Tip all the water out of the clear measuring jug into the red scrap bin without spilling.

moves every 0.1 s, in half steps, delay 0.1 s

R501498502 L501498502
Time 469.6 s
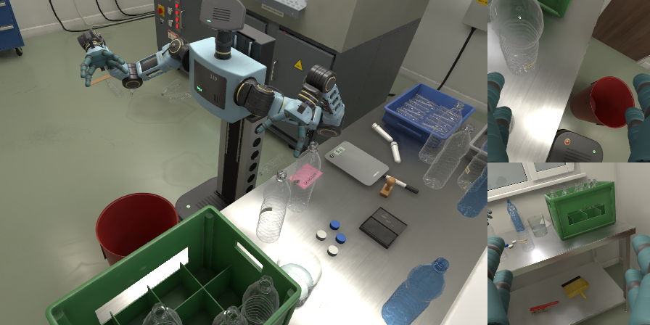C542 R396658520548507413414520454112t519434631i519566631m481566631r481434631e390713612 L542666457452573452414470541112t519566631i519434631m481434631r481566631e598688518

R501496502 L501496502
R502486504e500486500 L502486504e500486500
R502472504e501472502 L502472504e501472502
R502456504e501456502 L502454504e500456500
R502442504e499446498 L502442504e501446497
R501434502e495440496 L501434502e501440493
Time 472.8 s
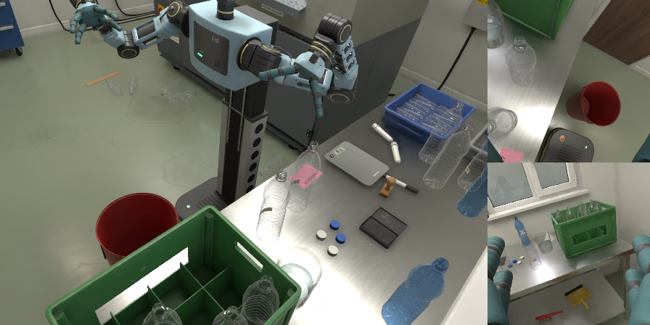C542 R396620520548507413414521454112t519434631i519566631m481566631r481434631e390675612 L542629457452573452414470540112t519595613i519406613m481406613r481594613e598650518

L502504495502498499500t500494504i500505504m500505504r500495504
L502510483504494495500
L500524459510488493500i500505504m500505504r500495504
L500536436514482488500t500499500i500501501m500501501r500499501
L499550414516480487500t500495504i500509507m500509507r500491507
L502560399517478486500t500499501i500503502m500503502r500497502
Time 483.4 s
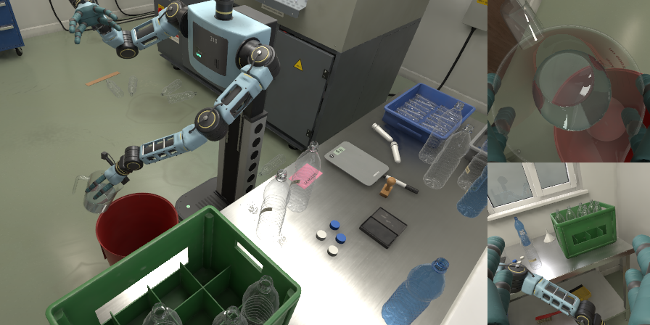C542 R395621520548507413414521454112t519434631i519566631m481566631r481434631e390675613 L389760485438578509539521590112t519567629i519432629m481438630r481562630e490680490

L498508508i502562500m502552500r502449500
L502500504i502562500m502552500r502449500
Li502562500m502552500r502449500
Li502563500m503552500r503449500
Li502563500m503552500r503449500
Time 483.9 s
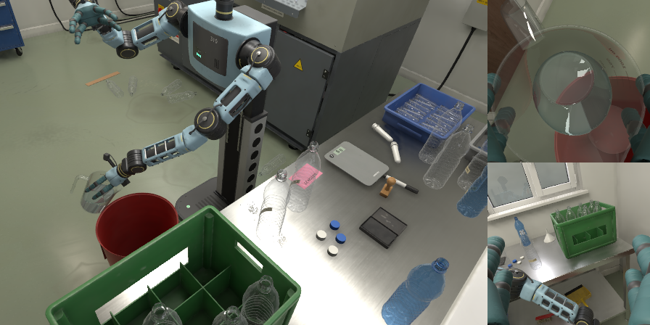C542 R395621520548507413414521454112t519434631i519566631m481566631r481434631e390675612 L387763487432573508537525589112t519567629i519432629m481438630r481562630e489683494

Li502563500m503551500r503449500
Li503563500m503551500r503449500
L506492499i503563500m503551500r503449500
L508492498500500504500i503563500m503551500r503449500
Li503563500m503551500r503449500
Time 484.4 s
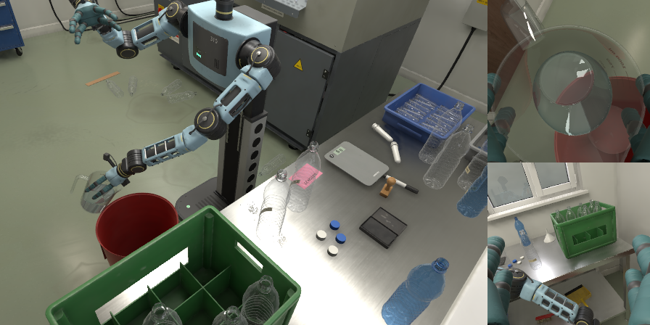C542 R395621520548507413414521454112t519434631i519566631m481566631r481434631e390675612 L387763487432573508537525590112t519567629i519432629m481438630r481562630e489683494

Li503563500m503551500r503449500
Li503563500m503551500r503449500
Li503563500m503551500r503449500
Li503563500m503551500r503449500
L505492502i503563500m503551500r503449500
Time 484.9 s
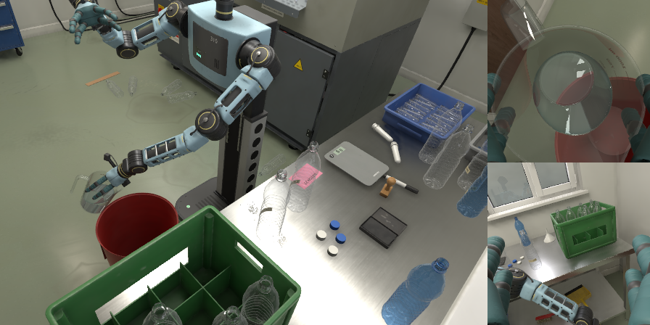C542 R395621520548507413414521454112t519434631i519566631m481566631r481434631e390675612 L387763486432572508537525590112t519567629i519432629m481438630r481562630e490683493

L505490502498498505500i503563500m503551500r503449500
L507484501499498510500i503563500m503551501r503449501
L508476502499498519500i503563500m503551501r503449501
L512470505497498524500i503563500m503551501r503449501
L513466507497498529500i503563500m503551501r503449501
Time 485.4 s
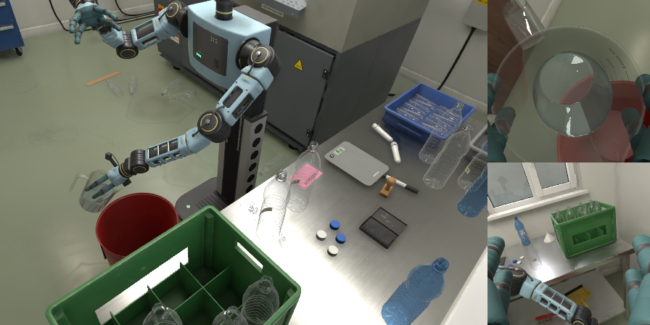C542 R395621520548507413414521454112t519434631i519566631m481566631r481434631e390675612 L387761486427568507534528590112t519567629i519432629m481438630r481562630e492683491

L514464508498498530500i503563500m503551501r503449501
L514466508498498530500i503563500m503551501r503449501
L514468508499498528500i503563500m503551501r503449501
L514470508498498526500i503564500m503551501r503450501
L513472507497498524500i503564500m503551501r503450501
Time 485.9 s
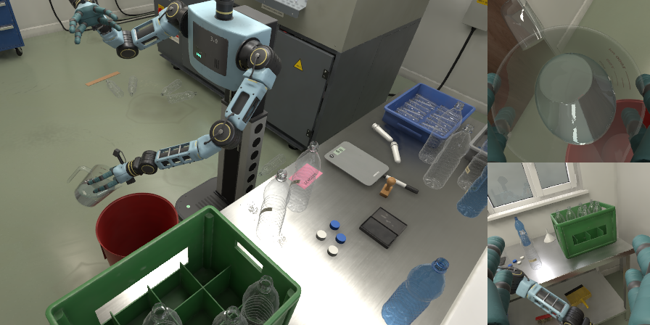C542 R395621520548507413414521454112t519434631i519566631m481566631r481434631e390675612 L389754487415553504526535590112t519567629i519432629m481438630r481562630e503688488

L512476505496498523500i503564500m503551501r503450501
L512476505498498522500i503564500m503551501r503449501
L512478505498498522500t498461506i503564500m503551501r503449501
L511476508498498522500i503564500m503551501r503449501
L512476505498498522500i503564500m503551501r503450501
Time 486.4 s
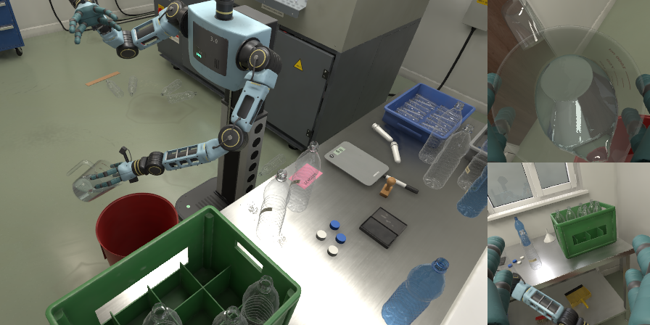C542 R395621520548507413414521454112t519434631i519566631m481566631r481434631e390675612 L390750488408540502519540589112t519567629i519432629m481438630r481562630e509693491

L513478507498498522500i503564500m503550501r503450501
L512478505496498523500i503564500m503550501r503449501
L513480507496498523500i503564500m503550501r503449501
L512478505496498523500i503564500m503550501r503449501
L513478507498498522500i503564500m503550501r503450501
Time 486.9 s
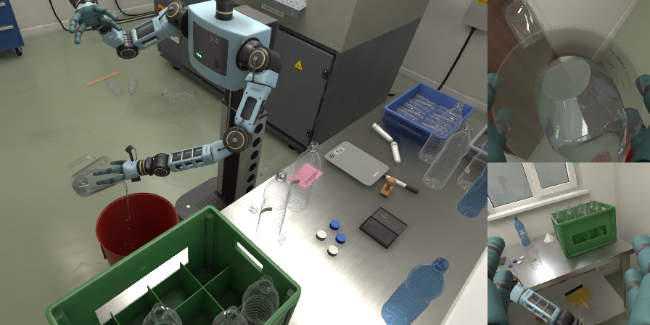C542 R395621520548507413414521454112t519434631i519566631m481566631r481434631e390675612 L392746488404528500513544589112t519568629i519432629m481438630r481562630e513696492

L512478505498498522500i503564500m503550501r503450501
L513480507498500522500i503564500m503550501r503450501
L515482506496500523500i503564500m503550501r503449501
L515482506496498523500i503564500m503550501r503450501
L514482504496498523500i503564500m503550501r503450501
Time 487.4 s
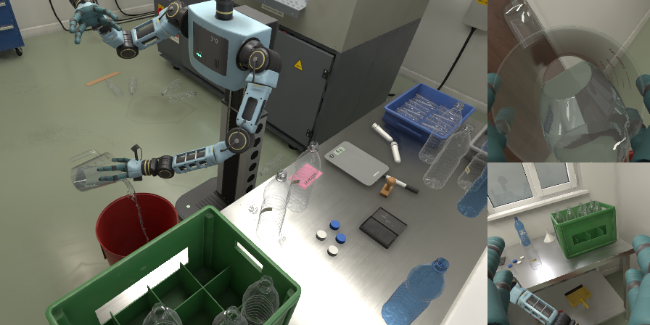C542 R395621520548507413414521454112t519434631i519566631m481566631r481434631e390675612 L394742489401514498505547588112t519568629i519432629m481438630r481562630e516697493

L512480505498498522500t500451502i500569496m500564493r500436493
L512482505498498522500
L512482505497498520500
L512484505495498521500
L513484507495498521500t499451501i500570495m500564492r500436492
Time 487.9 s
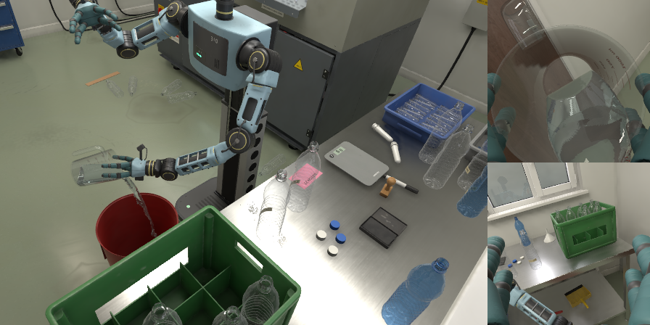C542 R395621520548507413414521454112t519434631i519566631m481566631r481434631e390675612 L396738490400498496496549587112t520566628i519432629m481439630r481561630e516698495

L513484507496498523500
L515484506496498523500
L515484506496498523500
L515484508496498525500t499451501i500571494m500565492r500436491
L516480509495498528500
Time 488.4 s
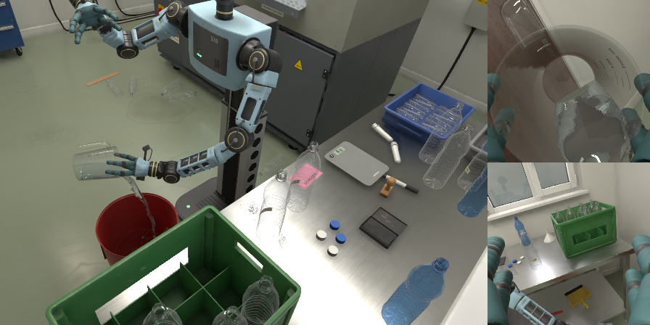C542 R395620520548507413414521454112t519434631i519566631m481566631r481434631e390675612 L399735491402483495487550586112t520566628i519432628m481439630r481560630e515699497

L518480508496498530500
L518480508494496531500
L520482507494496531500
L519484510494496531500
L518484508496498525500
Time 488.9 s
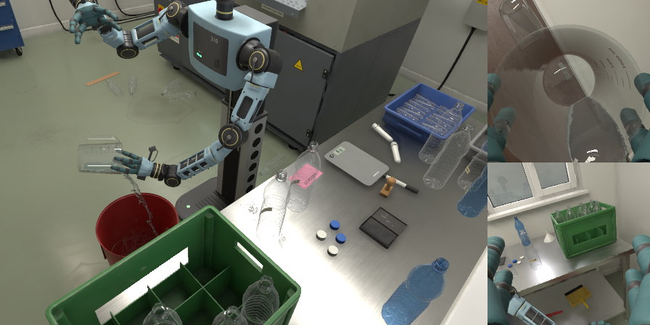C542 R395620520548507413414521454112t519434631i519566631m481566631r481434631e390675612 L402731493408462494474549583112t520566628i519432628m481439630r481560630e510700502

L513488507497498520500
L509492504498500513500
R504498500 L506494503
hold
hold
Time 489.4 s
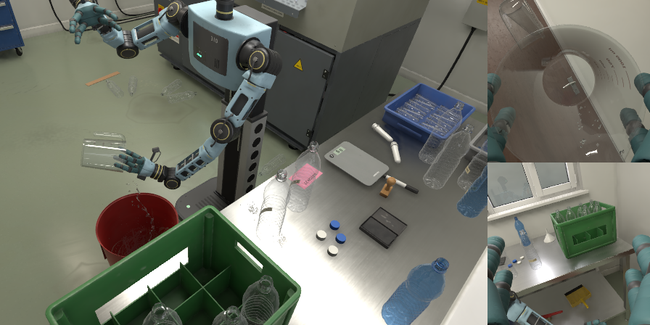C542 R395620520548507413414521454112t519434631i519566631m481566631r481434631e390675612 L404730494413452494468548582112t520566628i519432628m481439630r481560630e502698508

hold
hold
hold
hold
hold
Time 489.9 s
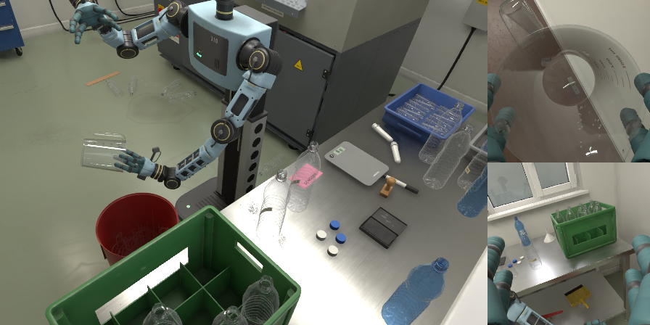C542 R395620520548507413414521454112t519434631i519566631m481566631r481434631e390675612 L404729494413452494468548582112t520566628i519432628m481439630r481560630e502699507

hold
L504498498
hold
hold
hold
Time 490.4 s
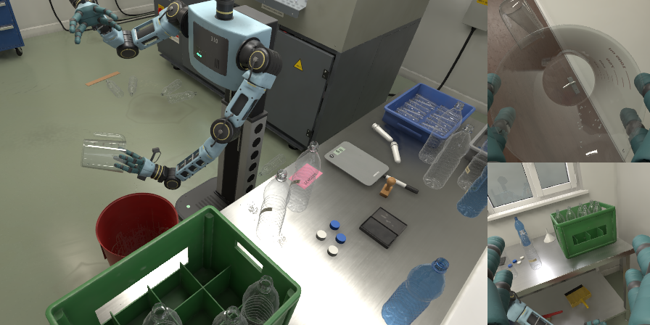C542 R395620520548507413414521454112t519434631i519566631m481566631r481434631e390675612 L404730494413452494468548582112t520566628i519432628m481439630r481560630e502698508

hold
hold
hold
L500500500500500496500
L496502497501500490500
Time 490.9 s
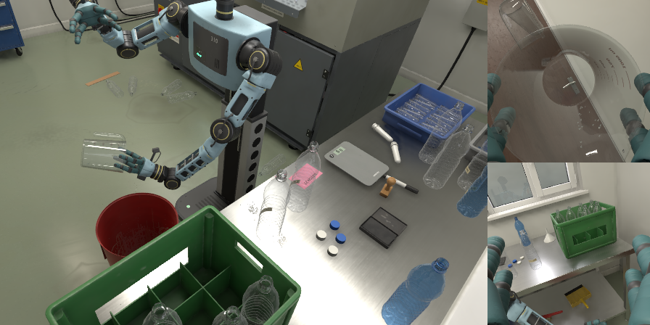C542 R395620520548507413414521454112t519434631i519566631m481566631r481434631e390675612 L404730494413452494468548582112t520566628i519432628m481439630r481560630e502698508

L493506495504500482500
L489510492506502474500
L485516490506504465500e548498451
L480520488508506459500
L478524489508506457500
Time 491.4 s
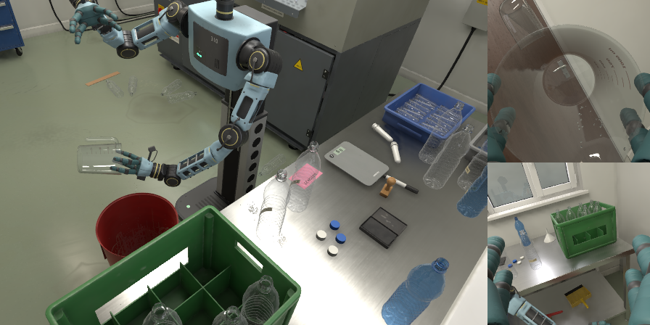C542 R395620520548507413414521454112t519434631i519566631m481566631r481434631e390675612 L401733492405468494478550584112t520566628i519432628m481439630r481560630e510700502

L478526489507506455500
L479526491507504455500
L479528491507504455500
L479530491507504455500
L479532491507506455500
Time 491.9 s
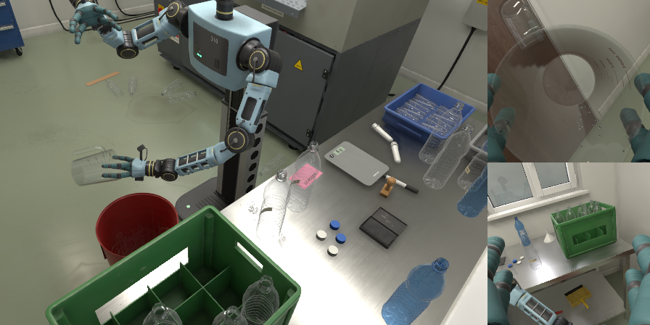C542 R395620520548507413414521454112t519434631i519566631m481566631r481434631e389675612 L396740490400502497498549587112t520566628i519432628m481439630r481560630e515697494

L481534490506506456500
L482534492506504456500
L483538493505504454500
L484538495505504454500
L484538495506504456500
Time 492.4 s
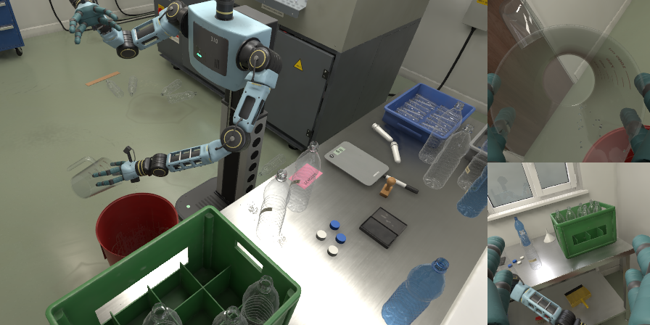C542 R395620520548507413414521454112t519434631i519566631m481566631r481434631e389675612 L391749488406535501517542589112t520566628i519432628m481439630r481560630e511694491

L487542493505504454500
L489540492505504454500e423442485
L493534488503504455500e421442493
L501516481503502455500e435448497
L513498477503502455500e453456494
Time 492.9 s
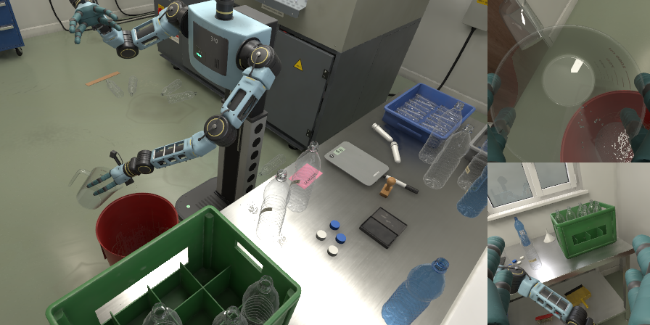C542 R395620520548507413414521454112t519434631i519566631m481566631r481434631e390675612 L388759486424564506532530590112t520566628i519432628m481439630r481560630e498685488

L531472469505498454500e479454470
L549450460504494457500
L565430451505488459500
L577420449504482461500
L588414448504476466500
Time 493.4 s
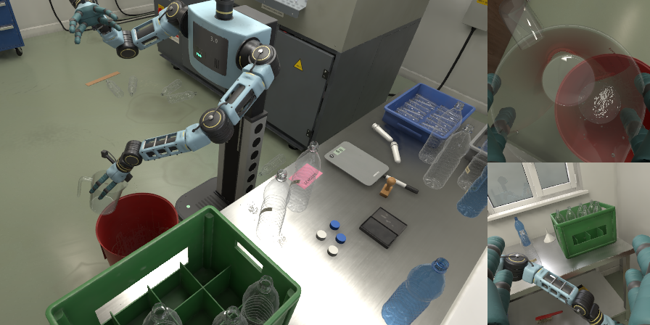C542 R395620520548507413414521454112t519434631i519566631m481566631r481434631e390675612 L397751479448585507536515592112t520566628i519432628m481439630r481560630e495674481

L594412451506472469500
L599412453507468476500
L601414456506464478500
L605416459507460483500
L606418460506458485500
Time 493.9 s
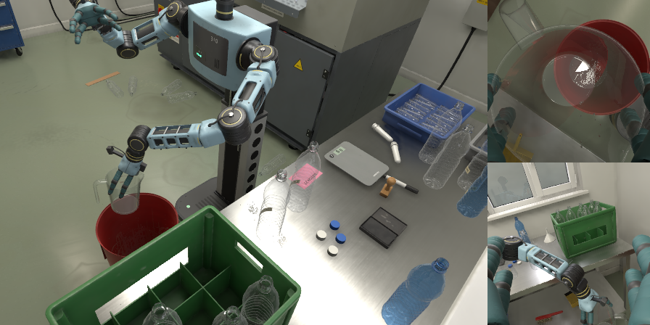C542 R395620520548507413414521454112t519434631i519566631m481566631r481434631e390675612 L417733468466594501516505599112t520566628i519432628m481439630r481560630e509662467

L609420461506456490500
L609422461505456493500
L610424463504456495500
L610424463504456495500
L610424463503454496500
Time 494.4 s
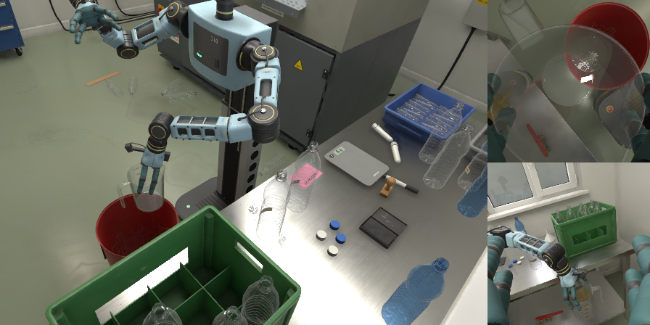C542 R396620520548507413414521454112t519434631i519566631m481566631r481434631e390675612 L441717459473596495484501599112t520566628i519432628m481439630r481560630e529652460

L610426463501454497500
L610428463502454499500
L609428461502454499500
L609428457500454500500
L607428453499454498500
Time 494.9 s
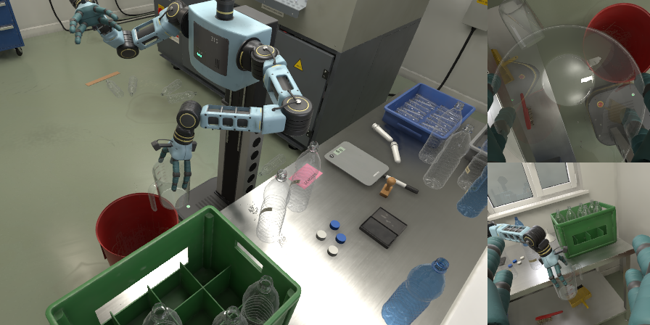C542 R396620520548507413414521454112t519434631i519566631m481566631r481434631e390675612 L464702451477597488452499588112t520566628i519432628m481439630r481560630e551645462

L605428445499454498500
L602430440500454500500
L600432432500456500500
L599434426498458501500
L595440419497458499500
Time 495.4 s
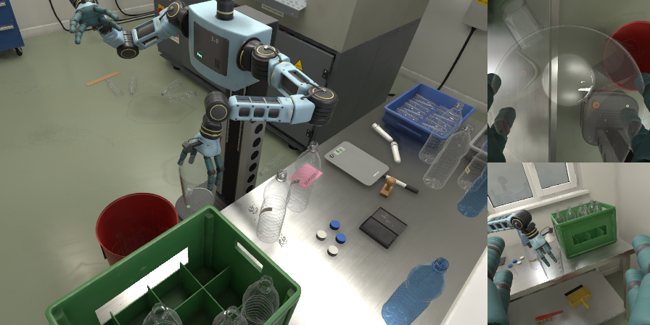C542 R396620520548507413414521454112t519434631i519566631m481566631r481434631e390675612 L486687438482597481426499567112t520565628i519432628m481439630r481560630e568640470

L592446414497460499500
L588454406499460498500
L587462400499462498500
L587472396497462499500
L587482396497462499500
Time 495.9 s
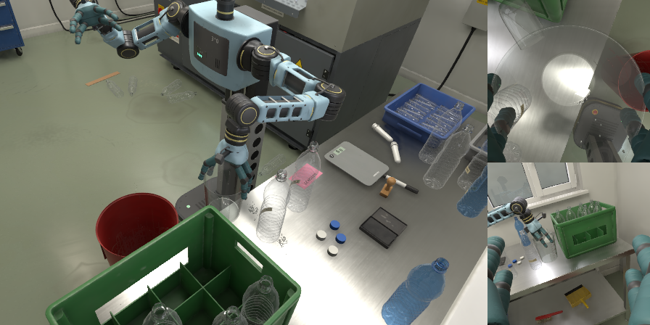C542 R396620520548507413414521454112t519434631i519566631m481566631r481434631e390675612 L504678421488597478411499545112t520565628i519432628m481439630r481560630e574638474

L589494397497460499500
L591506400497460499500
L593518404497460499500
L595526407496460500500
L598536412495458498500
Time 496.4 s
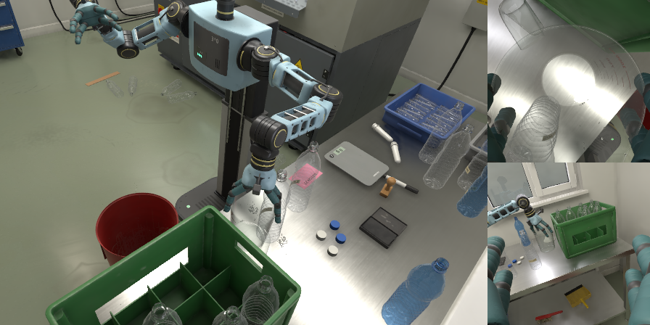C542 R396620520548507413414521454112t519434631i519566631m481566631r481434631e390675612 L523678399495597476402499518112t520565628i519432628m481439630r481560630e571638472

L598544417496458497500
Re499498498 L596552425496460497500e462504477
L591558432496462497500
L582560442496466497500
L572560449496470497500
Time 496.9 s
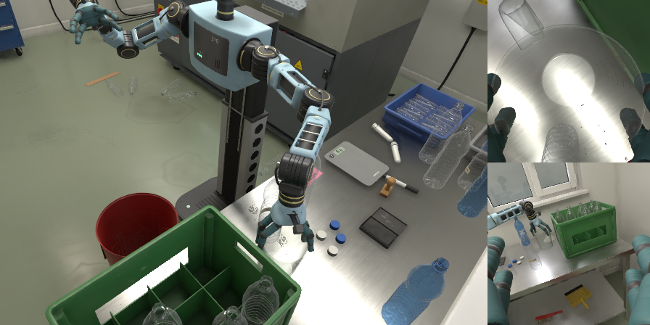C542 R396620519548507413414521454112t519434631i519566631m481566631r481434631e389675612 L545690380502597476401499486112t520565628i519432628m481439630r481560630e565640468

L557558462496476497500
L541552475496482497500
L526542488
L516532496
L507518501
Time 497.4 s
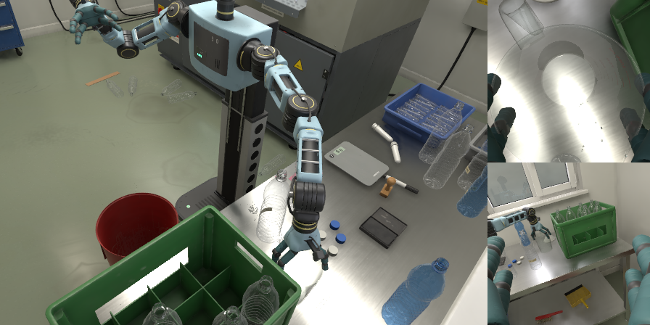C542 R396620519548507413414521454112t519434631i519566631m481566631r481434631e389675612 L555702373506597476404499472112t520565628i519432628m481439630r481560630e554643463

hold
hold
hold
hold
L501502502t499475504i500537505m500534502r500466502
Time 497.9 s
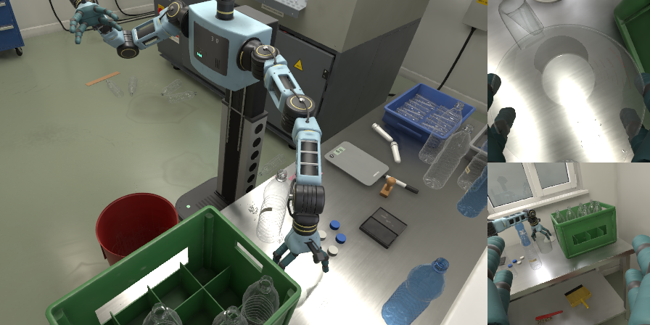C542 R396620520548507413414521454112t519434631i519566631m481566631r481434631e390675612 L555703372507597475404500471112t520565628i519432628m481439630r481560630e553644463

Lt500501500i500501500m500501500r500501500
Lt500502500i500498500m500498500r500502500
Lt500503500i500497500m500497500r500503500
Lt500506499i500494498m500492499r500509499
Lt499516491i500484490m500481491r500521490
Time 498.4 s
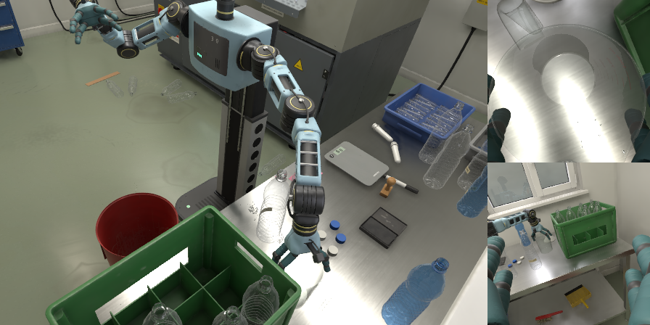C542 R396620520548507413414521454112t519434631i519566631m481566631r481434631e389675612 L555704372507597475404500472112t521570627i519427626m481433628r481565629e552644463

Lt498518489i500483489m500479488r500523487
Lt498509494i500493495m500487492r500513492
Lt499500500i500501500m500497498r500503498
Li500504502m500501501r500498501
L498490505m500502501
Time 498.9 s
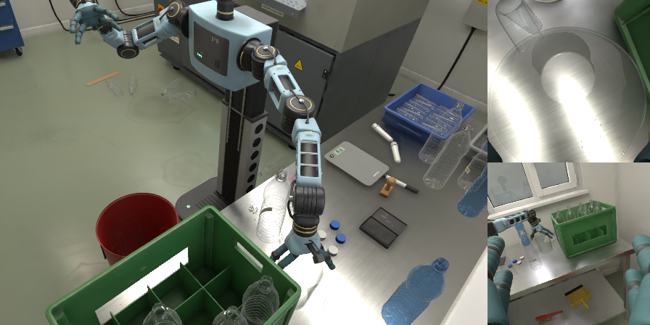C542 R396620520548507413414521454112t519434631i519566631m481566631r481434631e389675612 L555704372507597475404500472112t519584620i519415620m481415619r481585619e552644462

L499478507
L496454514
L495426523497502499500
L492406536494504501500
L492398548490508503500
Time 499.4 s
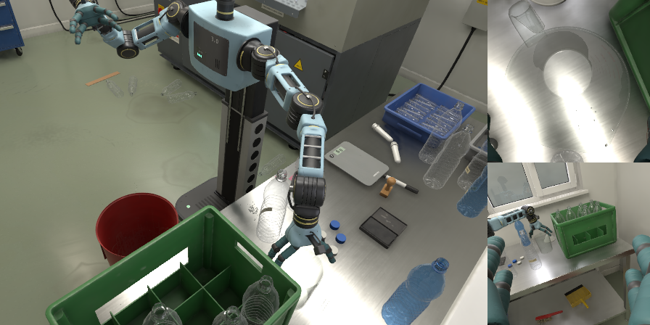C542 R396620519548507413414521454112t519434631i519566631m481566631r481434631e390675612 L555695374507596475404500472112t519583620i519417620m481417620r481584620e557642464

L492412552491512505500
L494436547493512504500
L495464532496508505500
hold
L497494506499502503500
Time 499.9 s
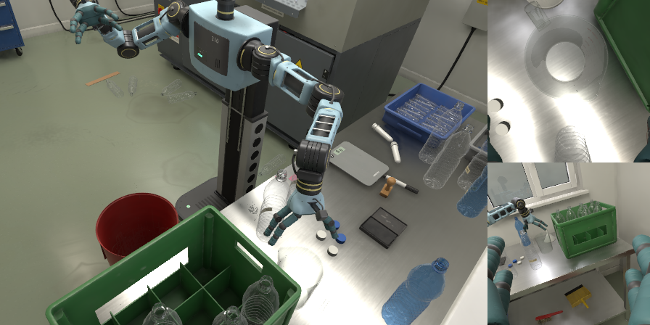C542 R396620520548507413414521454112t519434631i519566631m481566631r481434631e390675612 L553681383503595468402496479112t519583620i519417620m481417620r481584620e572638473

hold
L500498504
hold
hold
hold
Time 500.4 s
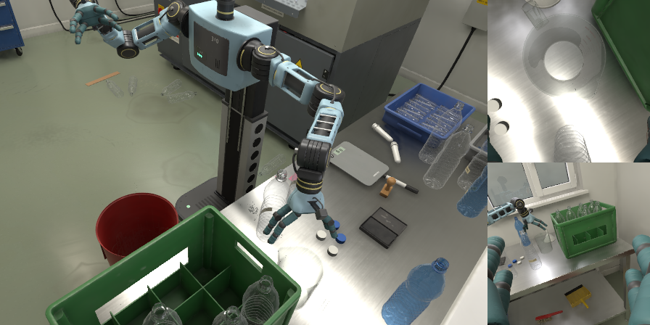C542 R396620520548507413414521454112t519434631i519566631m481566631r481434631e389675612 L553681383502595468402495479112t519583620i519417620m481417620r481584620e573638473

hold
hold
hold
hold
hold
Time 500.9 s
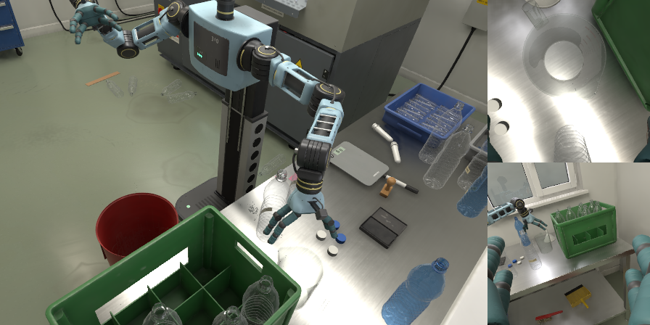C542 R396620519548507413414521454112t519434631i519566631m481566631r481434631e389675612 L553681383502595468402495479112t519583620i519417620m481417620r481584620e573638473

hold
hold
hold
hold
hold
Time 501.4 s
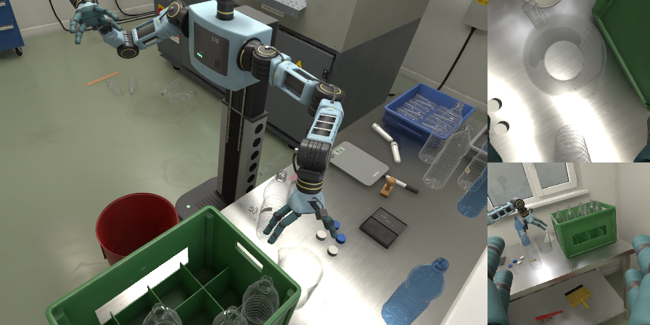C542 R396620520548507413414521454112t519434631i519566631m481566631r481434631e389675612 L553681383502595468402495479112t519583620i519417620m481417620r481584620e573638473

hold
hold
hold
hold
hold
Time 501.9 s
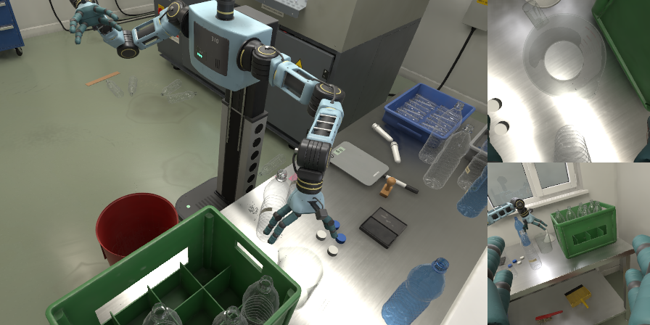C542 R396620520548507413414521454112t519434631i519566631m481566631r481434631e389675612 L553681383502595468402495479112t519583620i519417620m481417620r481584620e573638473

done
